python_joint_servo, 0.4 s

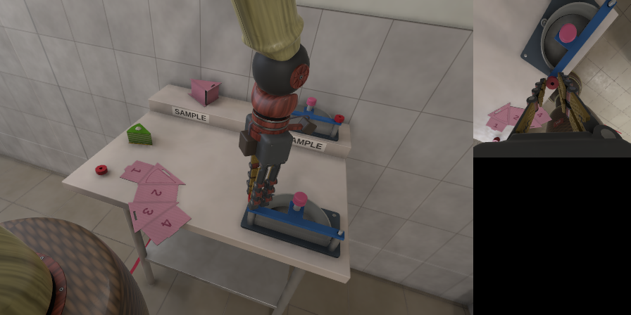R joints 19 11 21 118 0 30 -165, 452 -145 112, 0 0 -100, -56 -83 0, 27. Torso joints 256. Camera 111 -290 515, 66 39 -64, 57 -82 8
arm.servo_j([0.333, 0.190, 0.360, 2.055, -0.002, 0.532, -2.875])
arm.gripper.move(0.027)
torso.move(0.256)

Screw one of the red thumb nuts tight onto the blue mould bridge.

arm.servo_j([0.333, 0.200, 0.368, 2.051, -0.002, 0.518, -2.875])
arm.gripper.move(0.000)
